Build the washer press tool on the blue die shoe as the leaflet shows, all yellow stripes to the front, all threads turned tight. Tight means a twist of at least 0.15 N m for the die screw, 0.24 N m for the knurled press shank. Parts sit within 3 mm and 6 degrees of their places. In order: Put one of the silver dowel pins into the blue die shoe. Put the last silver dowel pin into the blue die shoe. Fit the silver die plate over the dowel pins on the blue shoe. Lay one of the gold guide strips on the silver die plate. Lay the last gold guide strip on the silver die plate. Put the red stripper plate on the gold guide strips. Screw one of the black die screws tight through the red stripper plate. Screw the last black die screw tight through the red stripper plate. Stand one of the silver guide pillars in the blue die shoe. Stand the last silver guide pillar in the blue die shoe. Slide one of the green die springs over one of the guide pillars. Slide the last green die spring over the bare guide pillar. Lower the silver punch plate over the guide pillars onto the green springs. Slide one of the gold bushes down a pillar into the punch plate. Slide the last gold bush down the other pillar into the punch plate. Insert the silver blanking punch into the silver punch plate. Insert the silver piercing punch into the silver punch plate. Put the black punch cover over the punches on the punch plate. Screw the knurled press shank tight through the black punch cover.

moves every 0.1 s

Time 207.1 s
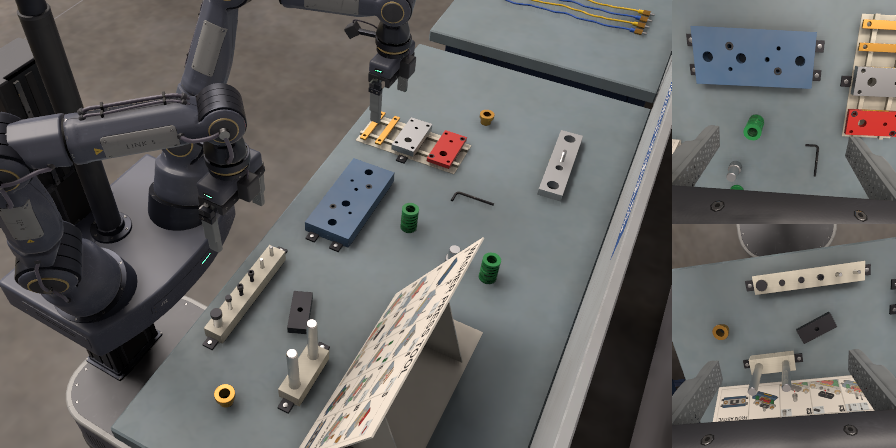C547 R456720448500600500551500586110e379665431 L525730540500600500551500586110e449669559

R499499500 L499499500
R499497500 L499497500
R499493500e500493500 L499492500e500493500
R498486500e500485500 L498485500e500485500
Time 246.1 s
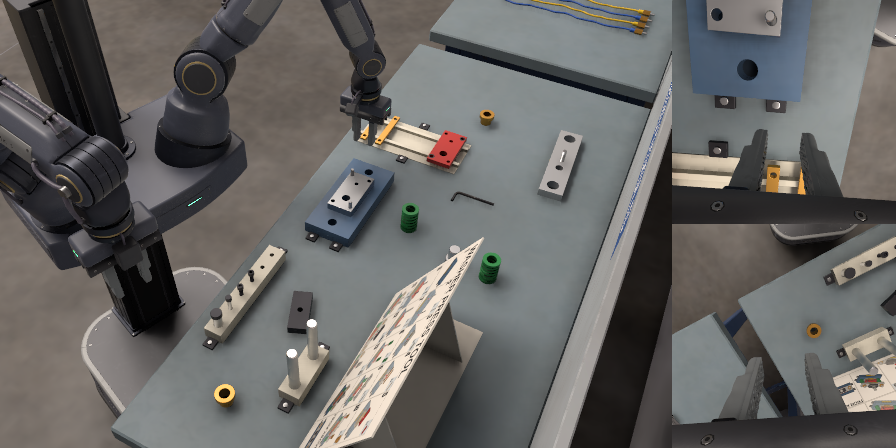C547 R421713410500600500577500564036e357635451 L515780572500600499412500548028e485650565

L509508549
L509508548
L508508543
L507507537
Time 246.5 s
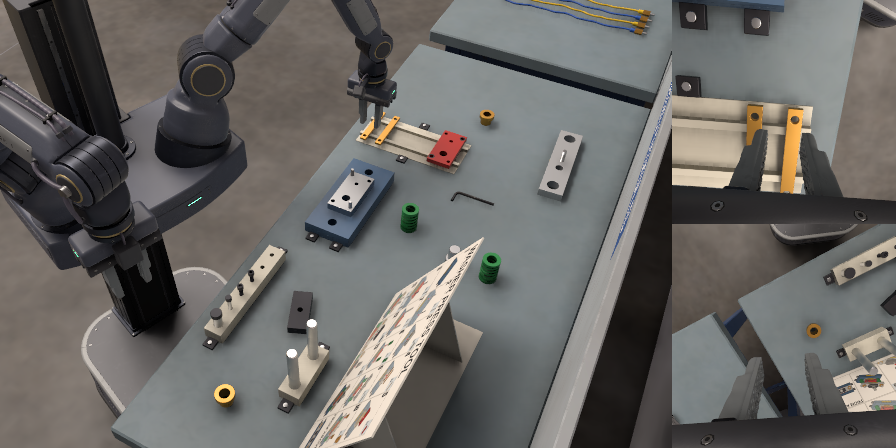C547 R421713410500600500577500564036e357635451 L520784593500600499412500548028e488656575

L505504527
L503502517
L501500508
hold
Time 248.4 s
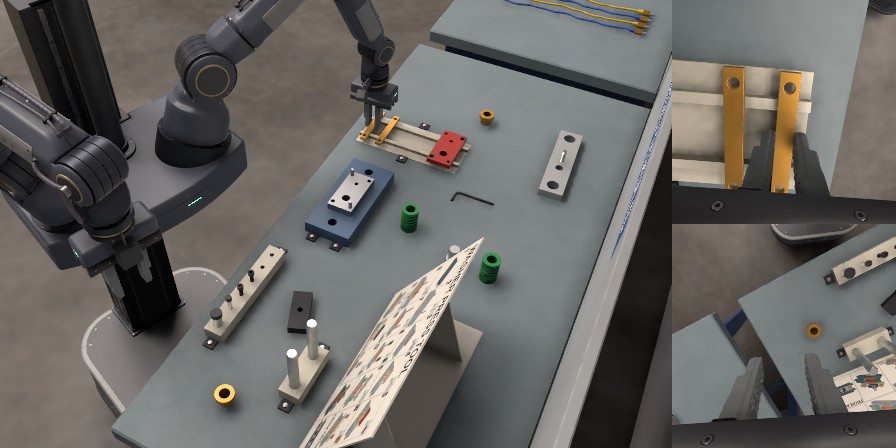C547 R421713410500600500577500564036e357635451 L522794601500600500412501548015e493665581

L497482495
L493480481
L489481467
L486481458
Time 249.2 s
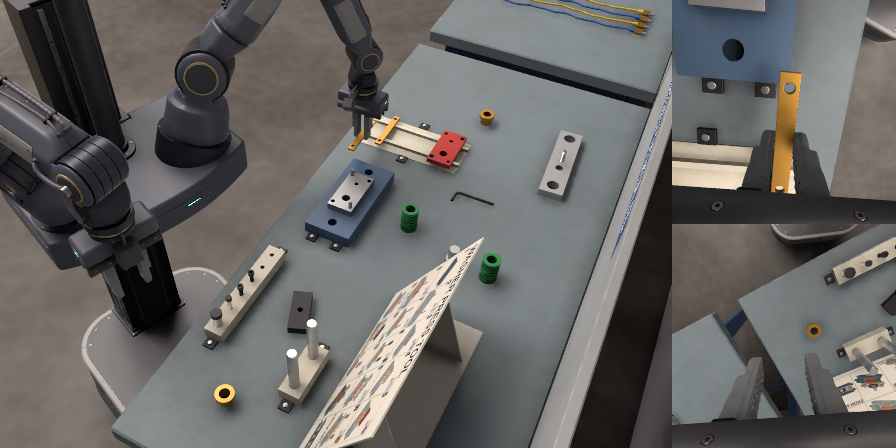C547 R421713410500600500577500564036e357635451 L514780575501600500412501548015e483648564

L484486451e486486478
L483491449500500501500e489490477
L484496449
L485499451
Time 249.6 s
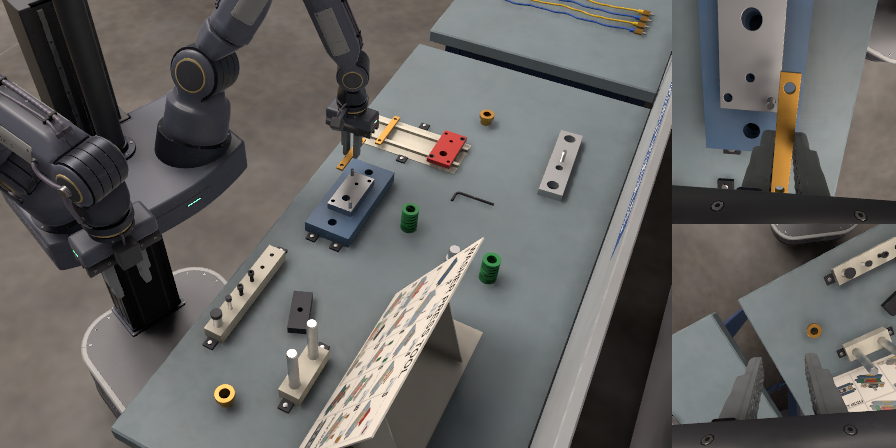C547 R421713410500600500577500564036e357636451 L506775551500600500412500548015e478644553

L486499456
L489499468
L493499482
L497499492
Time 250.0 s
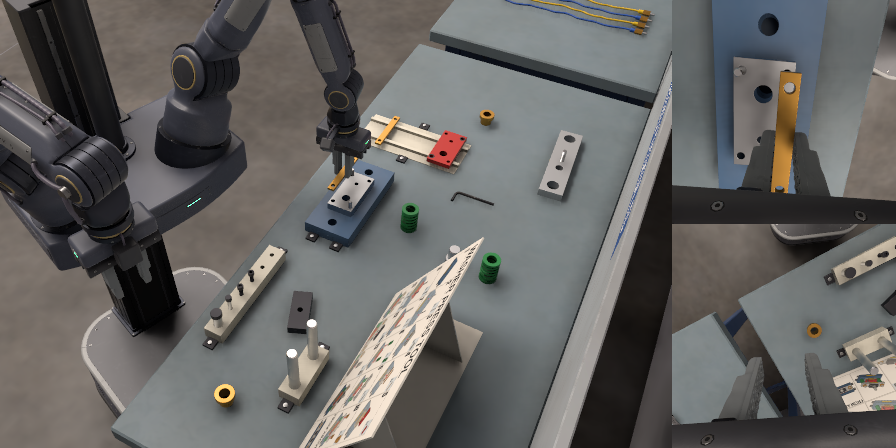C547 R421713410500600500577500564036e357636451 L502775536500600500412500548015e477643544

hold
hold
hold
hold
L499506500
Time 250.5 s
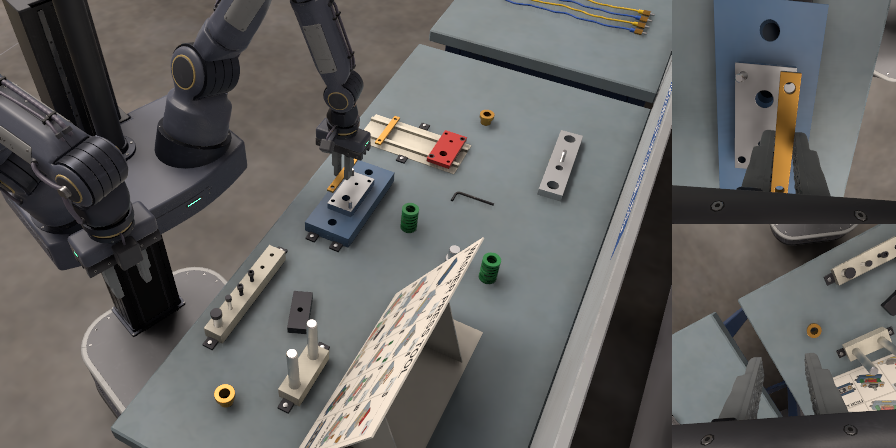C547 R421713410500600500577500564036e357636451 L501775536500600500412500548015e477643544

L499512500
L500511500
L500507501
L499505501
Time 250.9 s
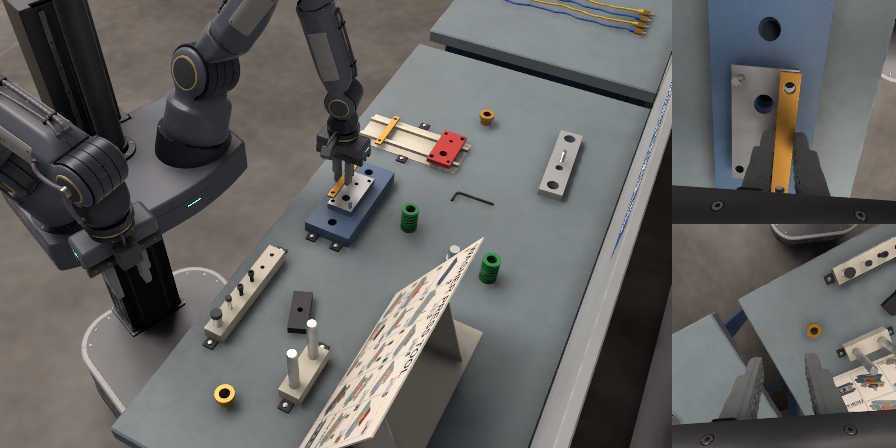C547 R421713410500600500577500564036e357636451 L502780535500600500412500548015e481646542

L498506501
L499509500
L499512500
L499508500
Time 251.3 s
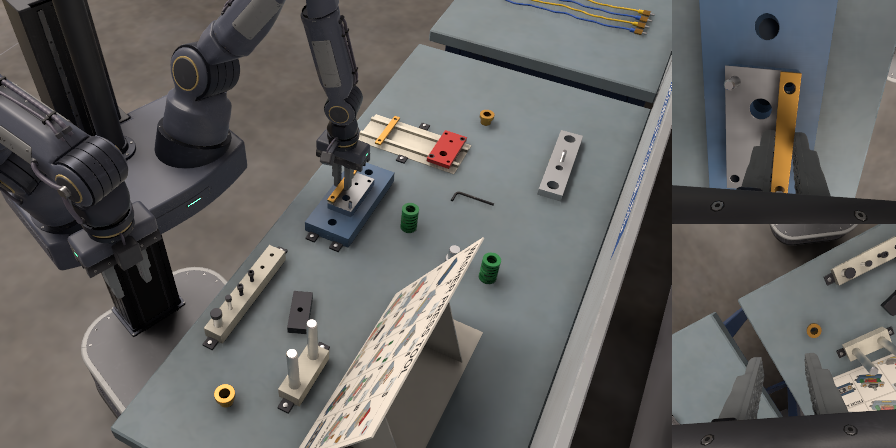C547 R421713410500600500577500564036e357636451 L502784536500600500412500548015e485649540

hold
hold
L499500500500500500511
hold
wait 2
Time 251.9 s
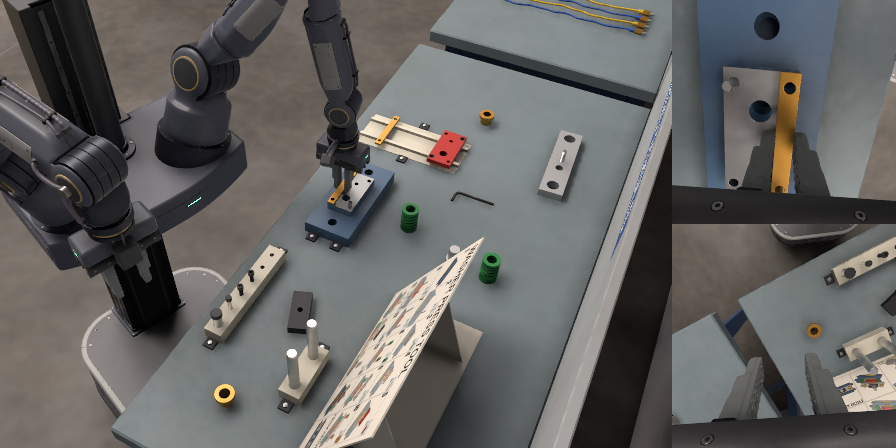C547 R421713410500600500577500564036e357636451 L502785535500600500412500548018e485650540

hold
hold
L499494501
L499484501
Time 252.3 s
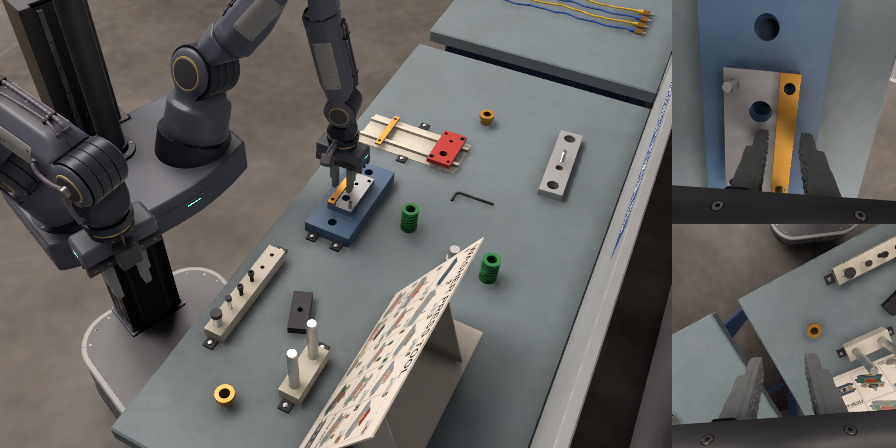C547 R421713410500600500577500564036e357636451 L501785535500600500412500548026e485649540

L500478504
L504480510
L509486521500500500503
L515494533
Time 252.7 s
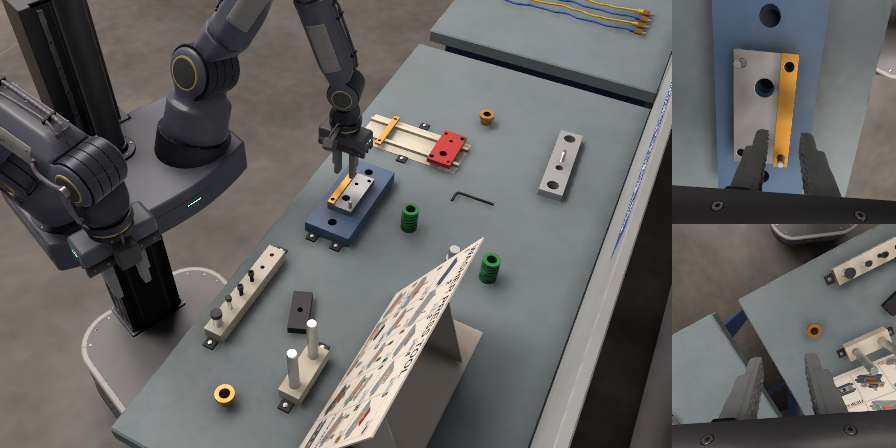C547 R421713410500600500577500564036e357636451 L504776540500600500412500548026e478644546

L519500541
L521504545
L520506544
L520508545
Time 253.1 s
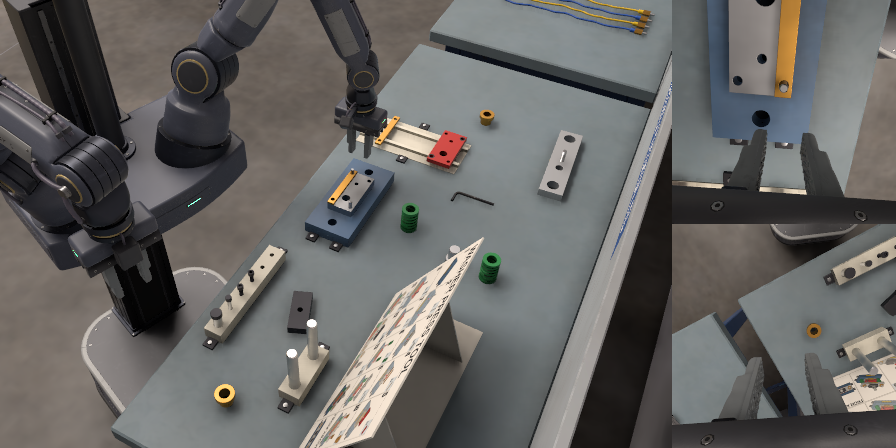C547 R421713410500600500577500564036e357636451 L513778559500600500412500548029e482647557

L520509544
L520509544
L519508543
L520508544
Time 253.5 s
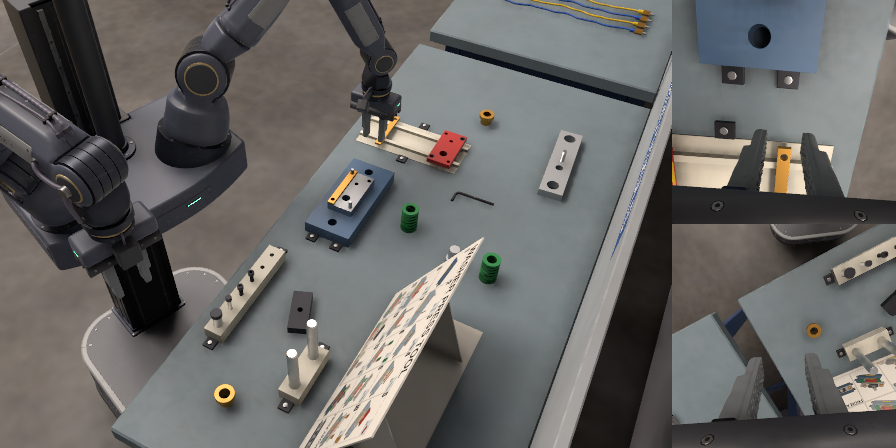C547 R421713410500600500577500564036e357636451 L521781575500600500412500548029e488653566

L519508542
L516507536
L513505529e506513517
L508503519
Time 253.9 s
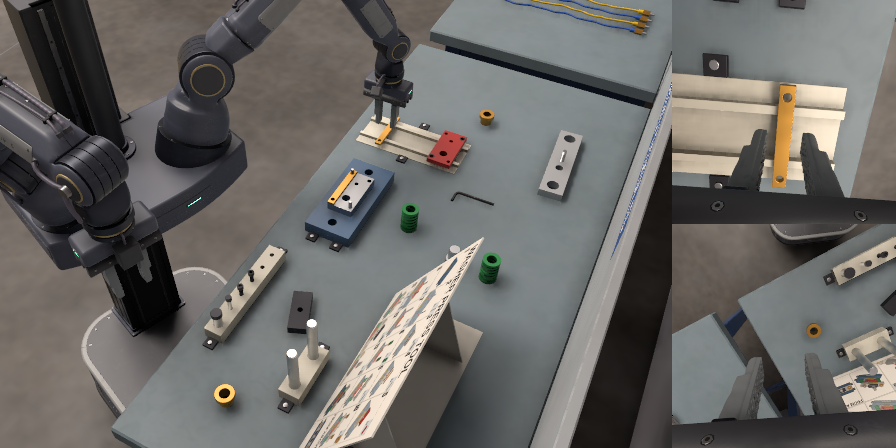C547 R421713410500600500577500564036e357636451 L530785594499600500412500548029e492661575

L503501511
hold
hold
hold
hold
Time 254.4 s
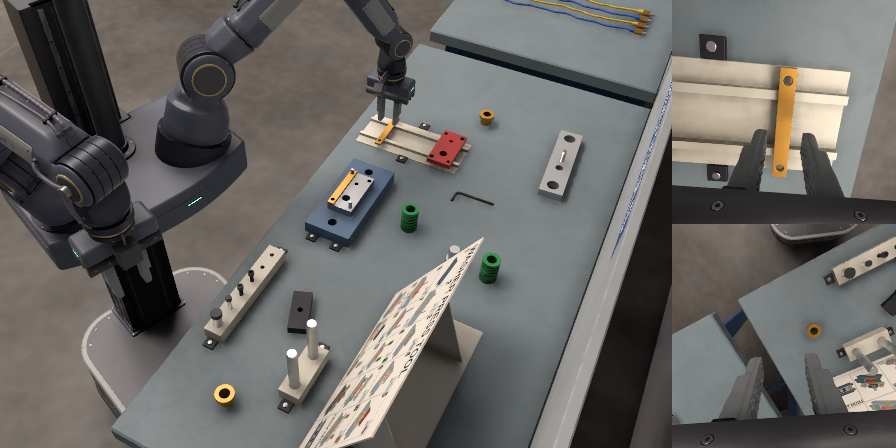C547 R421713410500600500577500564036e357635451 L531786596500600500412500548029e493662576

L499508500
L499518500
L499518500
L499513500500500499471
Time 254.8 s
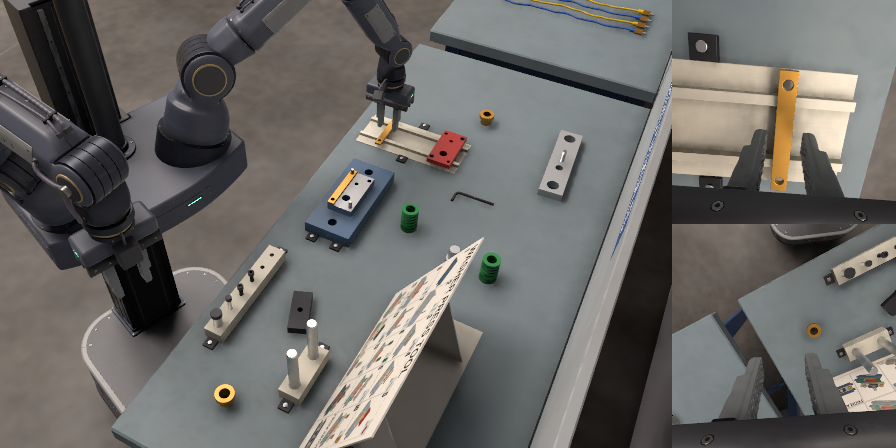C547 R421713410500600500577500564036e357635451 L531792596500600500412500548029e496666577

L499507500
hold
L499500500
hold
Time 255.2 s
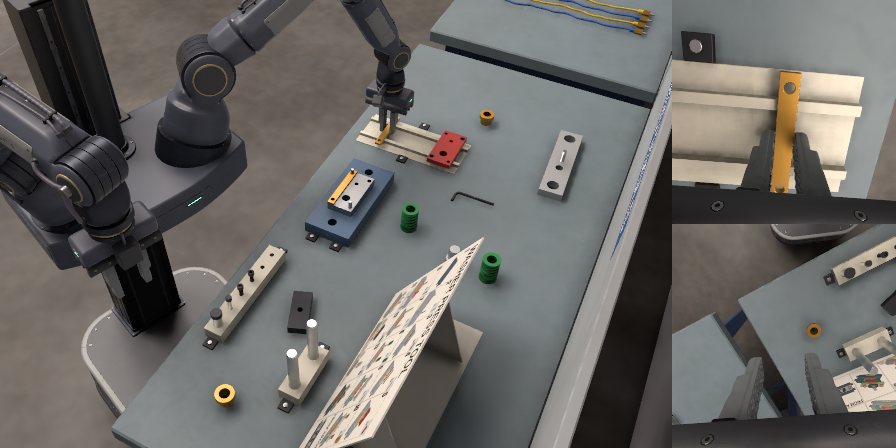C547 R421713410500600500577500564036e357635451 L531794596500600500412500548016e496667577

hold
hold
hold
L499491499
L498482495
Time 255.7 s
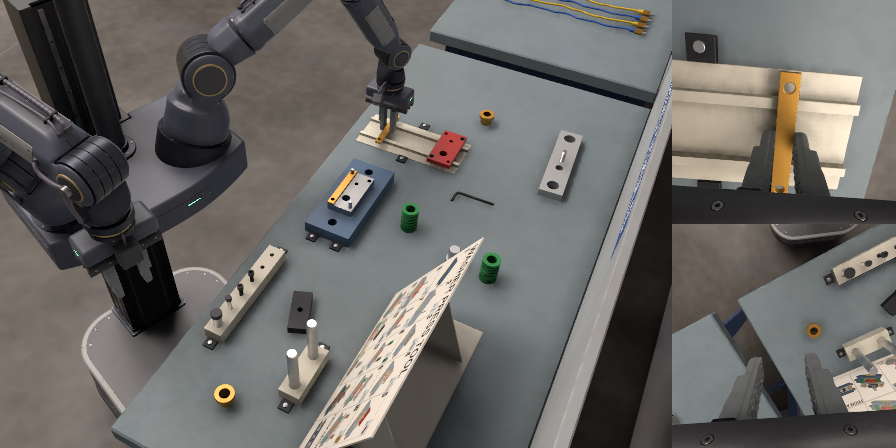C547 R421713410500600500577500564036e357635451 L531793596500600500412500548015e496666577

L494479482
L489480467
L486482458
L485482453
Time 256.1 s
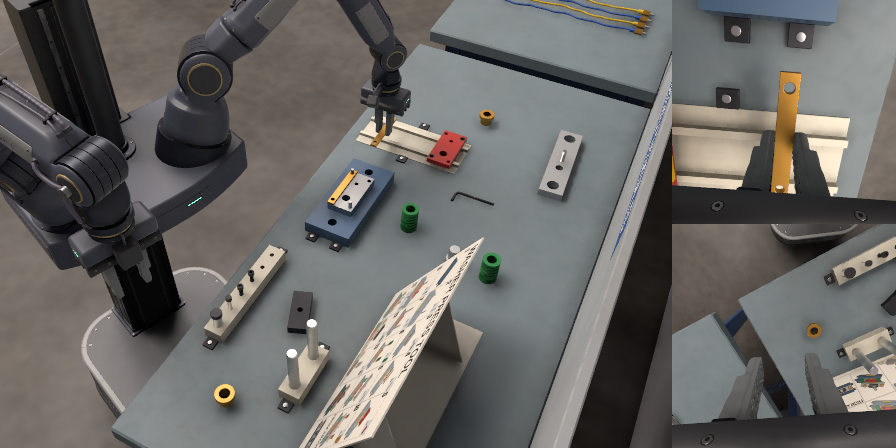C547 R421713410500600500577500564036e357635451 L527784581501600500412501548015e491657570

L484482450
L484483450
L484485450
L484487451
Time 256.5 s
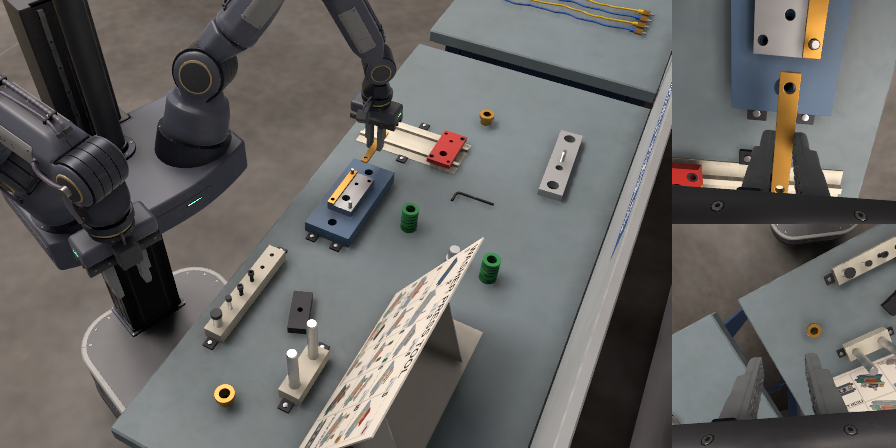C547 R421713410500600500577500564036e357635451 L520777559501600500412500548015e485649558

L484491449
L484496450
L485498452
L487498458
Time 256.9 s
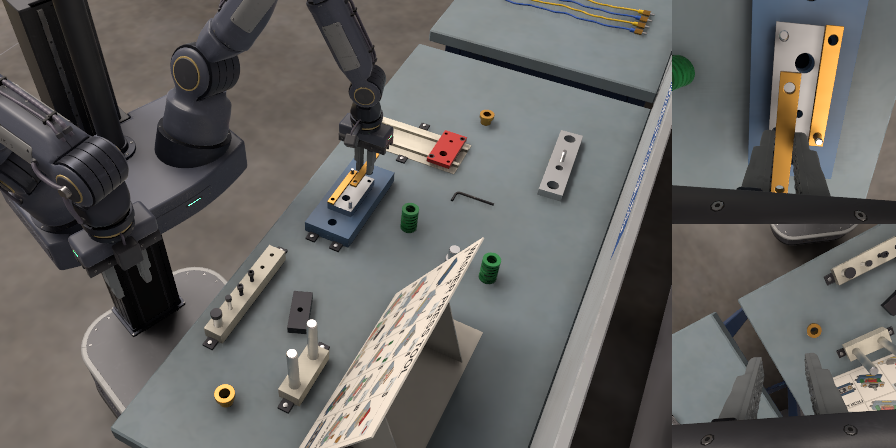C547 R421713410500600500577500564036e357635451 L513775538501600500412500548015e481646546

L490499470
L493499481
L496499491
hold
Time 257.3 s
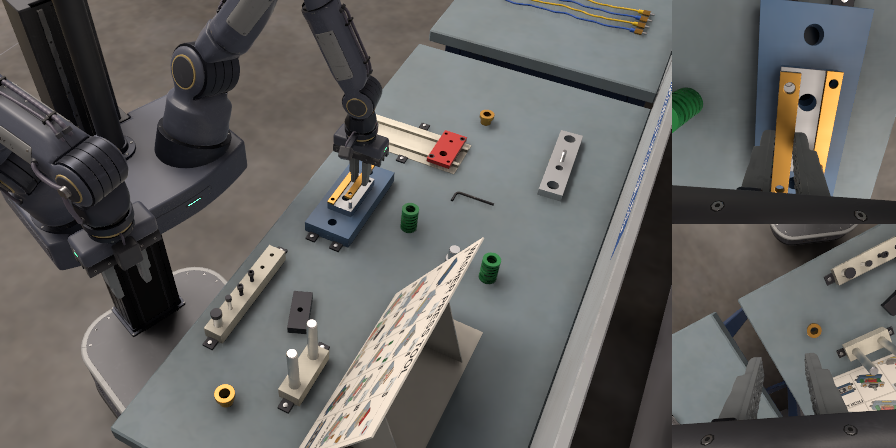C547 R421713410500600500577500564036e357635451 L511775530501600500412500548015e480645540

hold
hold
hold
L500506501
L500513501
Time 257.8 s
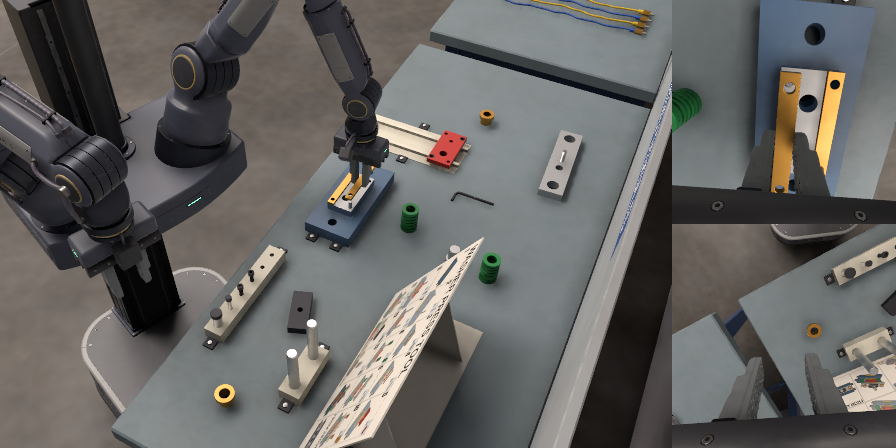C547 R421713410500600500577500564036e357635451 L511777530500600500412500548015e481646540

L499512501
L499507501
L499504500
L499506500
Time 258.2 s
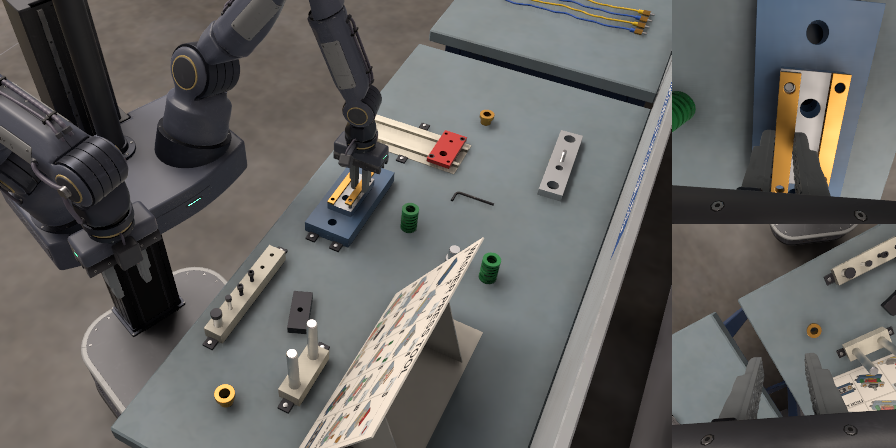C547 R421713410500600500577500564036e357635451 L511781530500600500412500548015e484649539

L499510500
L500512500
L500507501
L499501501
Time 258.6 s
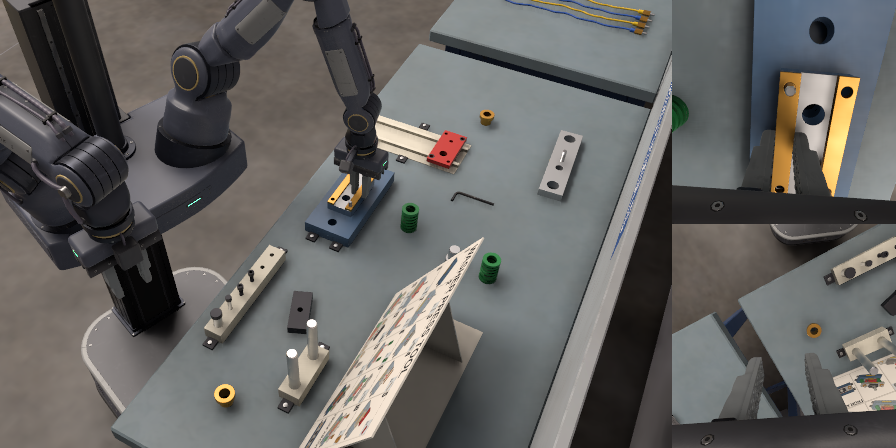C547 R421713410500600500577500564036e357635451 L511785530500600500412500548015e487652537

hold
hold
L499500500500500500511
hold
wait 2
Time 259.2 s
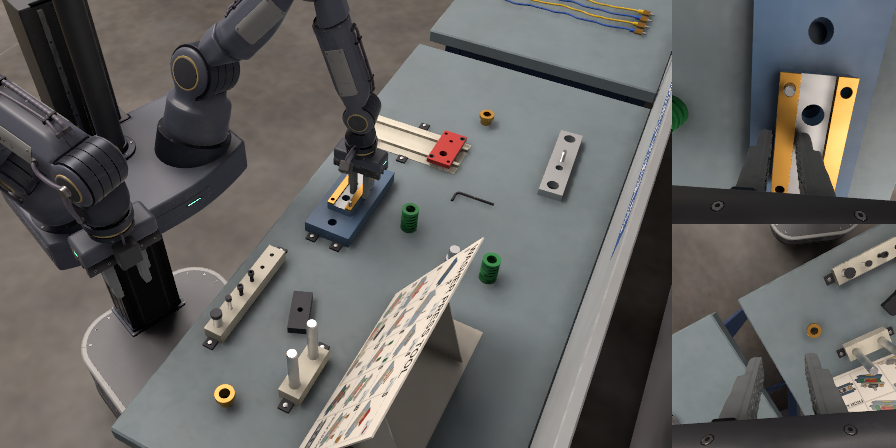C547 R421713410500600500577500564036e357635451 L511785530500600500412500548021e487652537

hold
hold
L499497500
L499488500
L500480502e487487509
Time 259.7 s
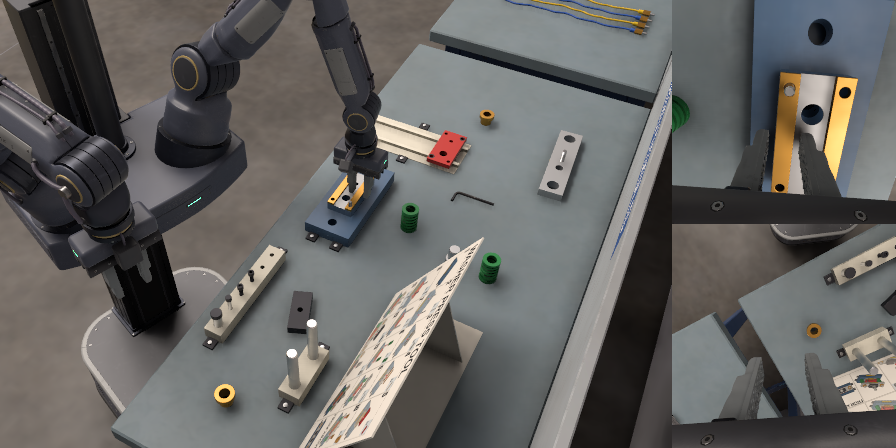C547 R421713410500600500577500564036e357635451 L511783530500600500412500548026e486650538

L506479507e488488514
L513483512500500500540
L524491521500500500540
L534498530500499500540
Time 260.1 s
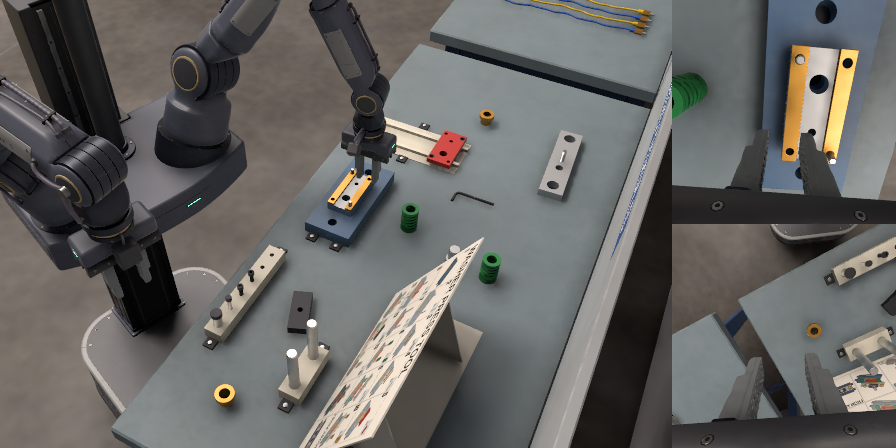C547 R421713410500600500577500564036e357636451 L517776535501600500412500548026e483647544

L538503534500499500540
L539505534500500500540
L538507533500501500534
L538507534
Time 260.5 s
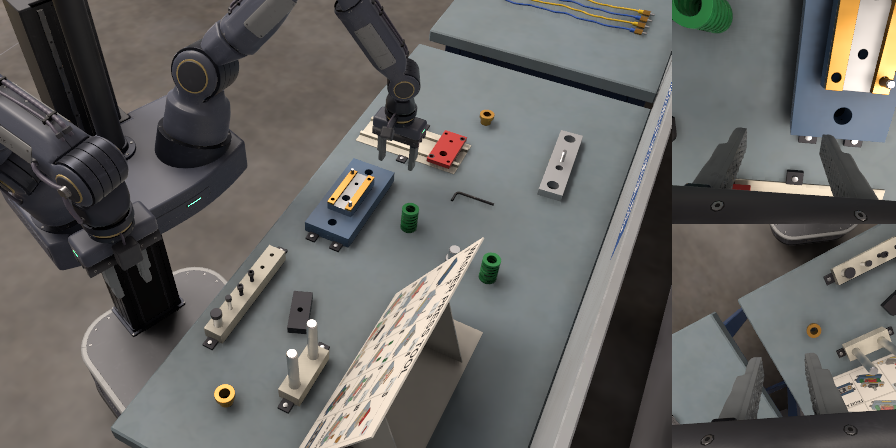C547 R421713410500600500577500564036e357636451 L535778550500600500412500548071e491655551

L537506533
L538506534
L537506533
L537506532
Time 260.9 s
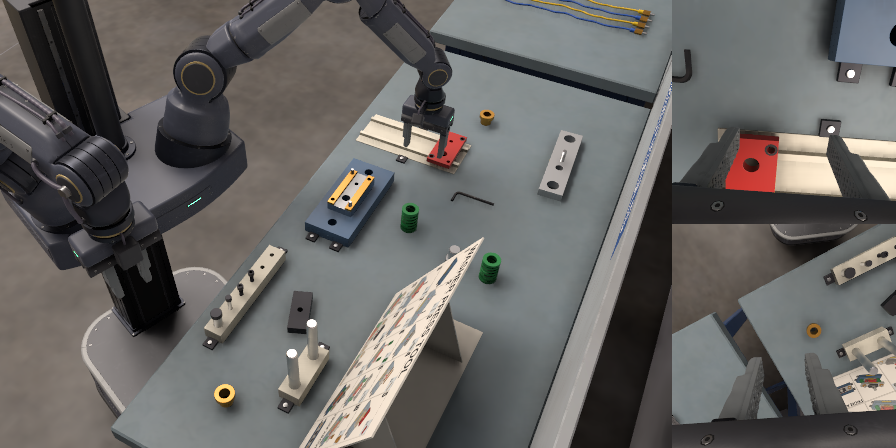C547 R421713410500600500577500564036e357636451 L552782565500600500412500548076e500665557

L534505530
L530504527
L522503519
L512501511
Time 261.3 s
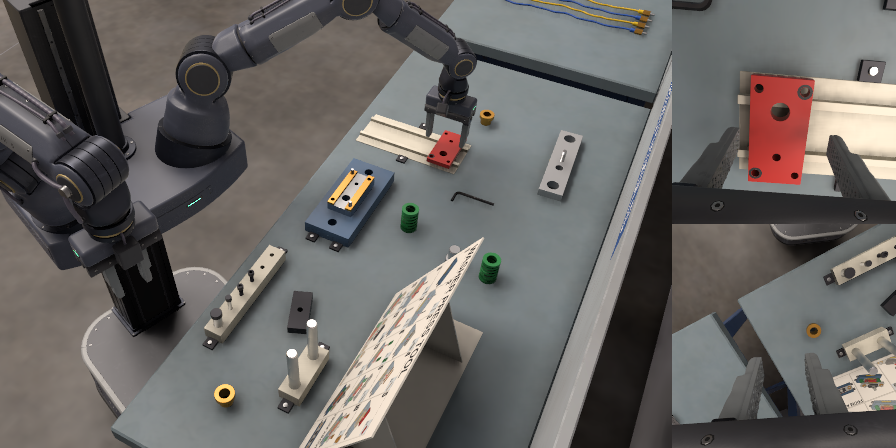C547 R421713410500600500577500564036e357636451 L566784576500600500412500548076e506676562

L505499505
L501499502
hold
hold
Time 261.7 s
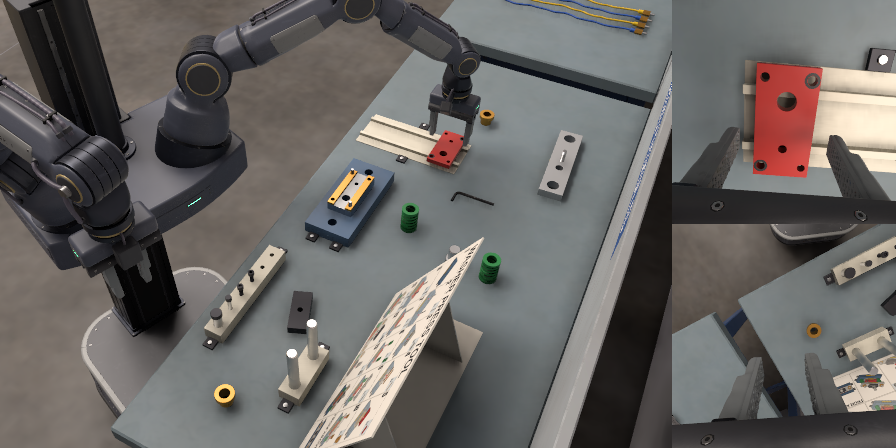C547 R421713410500600500577500564036e357636451 L567784577500600500412500548076e506678562

L498508499
L498517499
L498520499
L499517500500500500460
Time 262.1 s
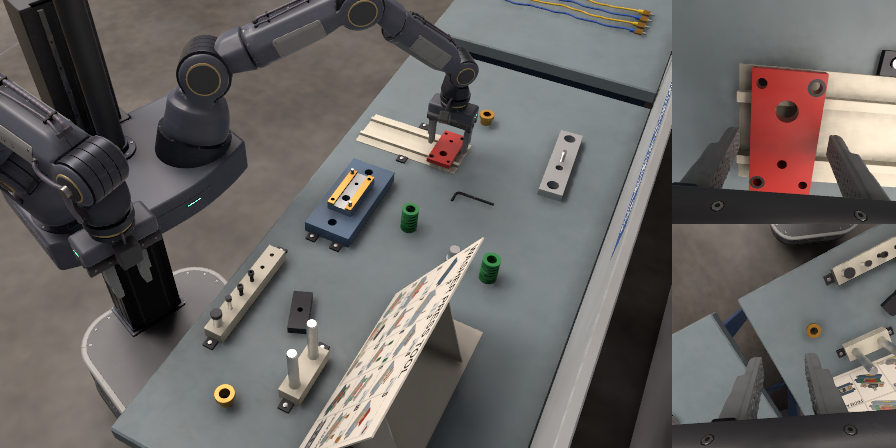C547 R421713410500600500577500564036e357636451 L567791577500600500412500548076e508682562

L499510500500500500460
L499503500500500499460
L499500500500500500460
L499499500500500500460
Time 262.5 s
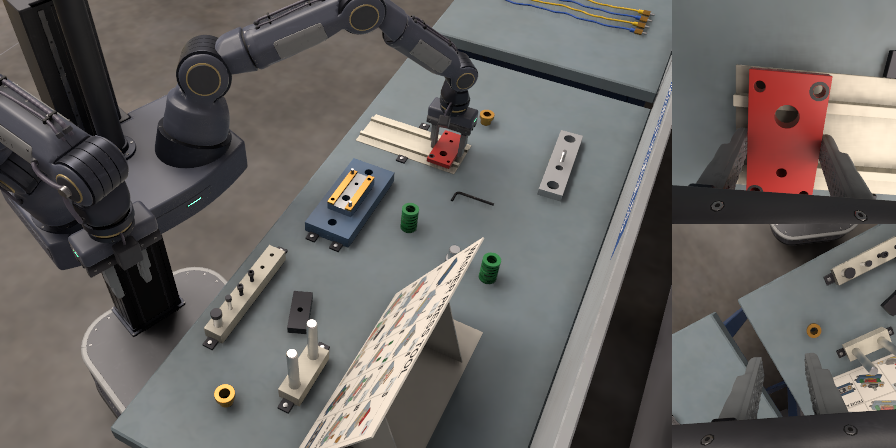C547 R421713410500600500577500564036e357636451 L567794577500600500412500548060e509684562

L499499500500500500490
L499499500500500500490
L499499500500500500490
hold
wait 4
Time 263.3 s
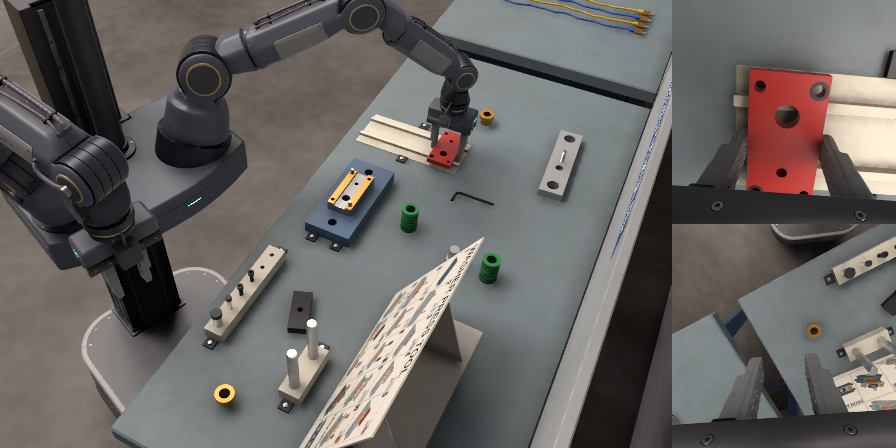C547 R421713410500600500577500564036e357636451 L567794577500600500412500548060e509684563

L498491499
L495483496
L487480486
L477480474
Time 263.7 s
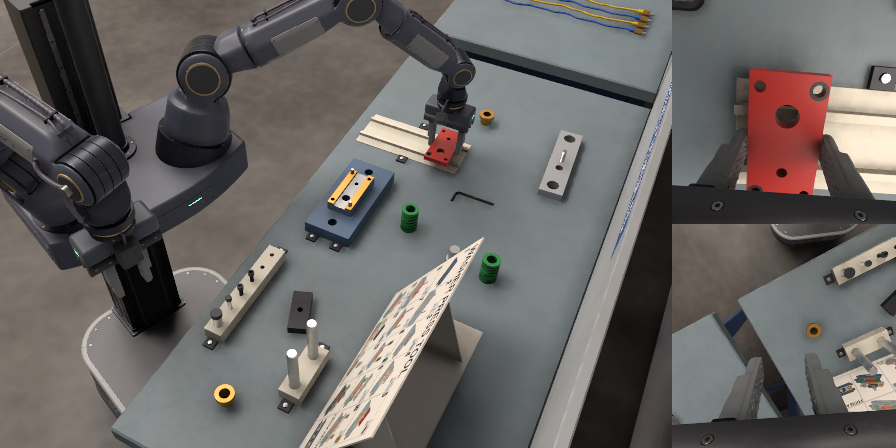C547 R421713410500600500577500564036e356636451 L563789573500600500412500548060e507679561

L469482465
L466485461e484469485
L464487460
L465487460
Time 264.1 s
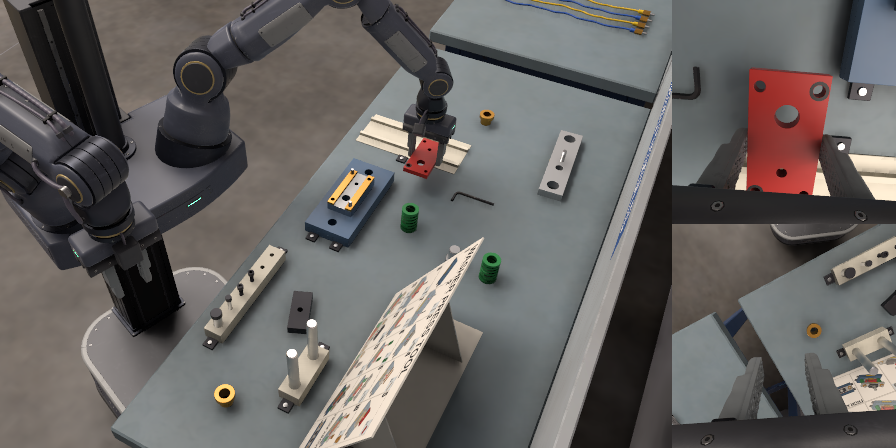C547 R421713410500600500577500564036e356635451 L549783556500600500412500548060e500665554

L464487460
L465487460
L465487460
L466487461
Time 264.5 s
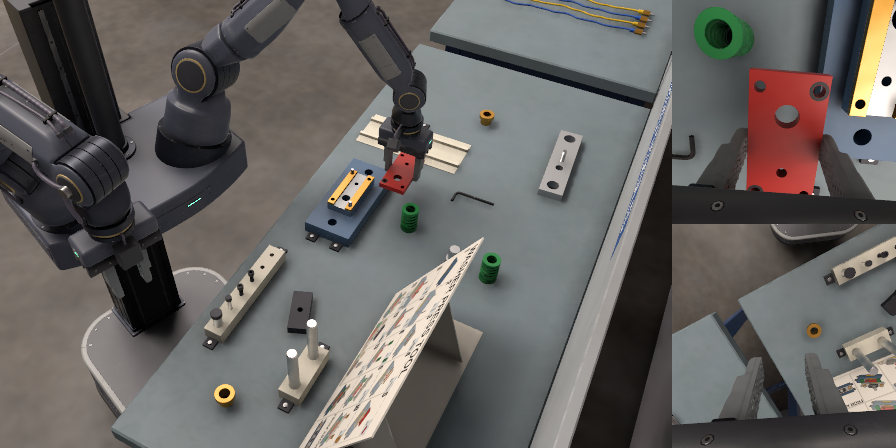C547 R421713410500600500577500564036e357635451 L534779538500600500412500548060e492655545

L467488462
L471489468
L478492477
L487494486
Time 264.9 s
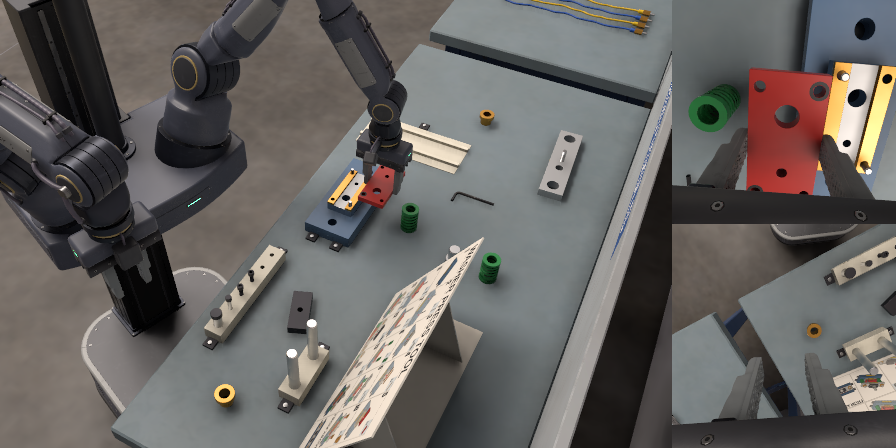C547 R421713410500600500577500564036e357635451 L523775526500600500412500548060e485649538

L494496494
hold
hold
hold
L491498505
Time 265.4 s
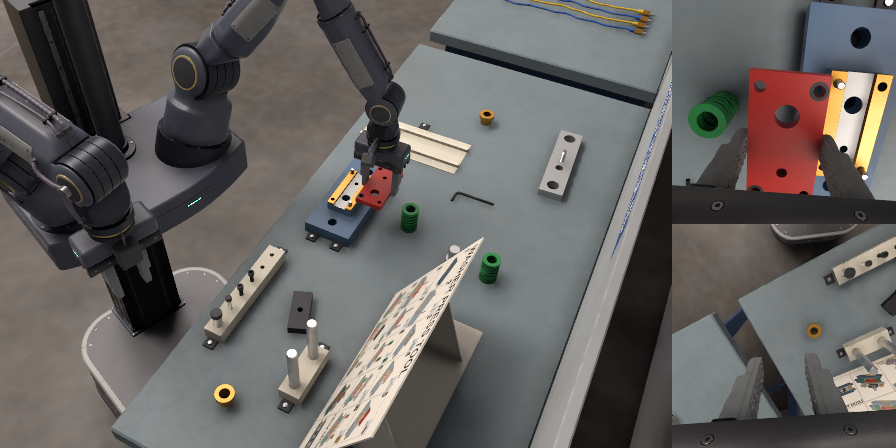C547 R421713410500600500577500564036e356635451 L522775525500600500412500548060e484649538

L481499510
L474501514
L471502515
L473504514
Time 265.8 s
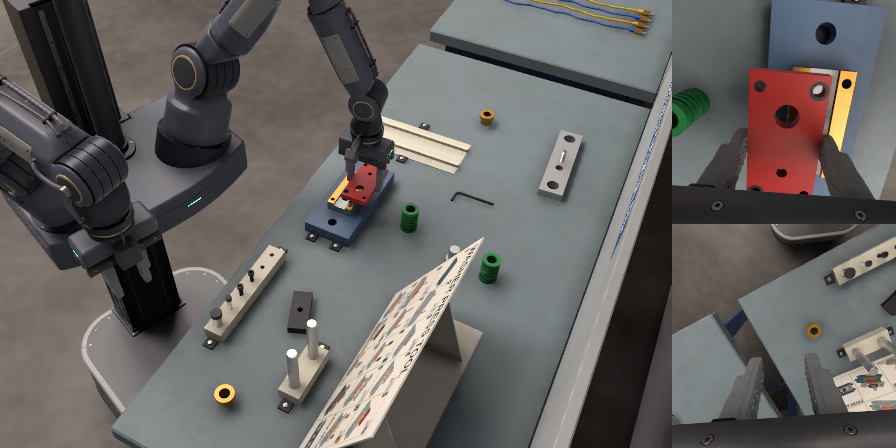C547 R421713410500600500577500564036e356635451 L512777530500600500412500548060e481646540

L478506511
L487506507
L495504502
L499503500
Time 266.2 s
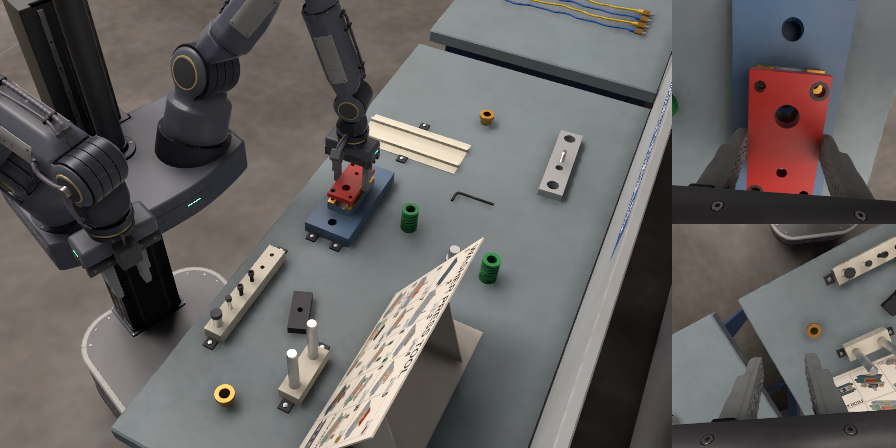C547 R421713410500600500577500564036e357635451 L506780533500600500412500548060e482647541

L499504500
hold
hold
hold
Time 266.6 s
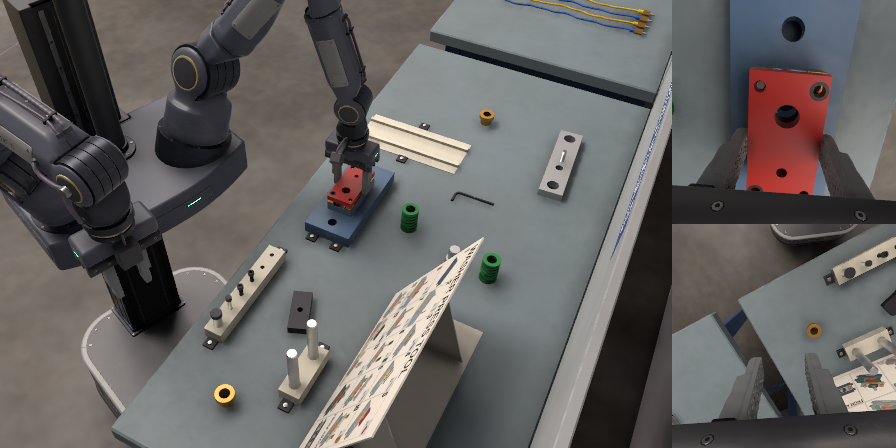C547 R421713410500600500577500564036e357635451 L506782533500600500412500548060e484648540

L499501501
L499504501
L499503501
hold
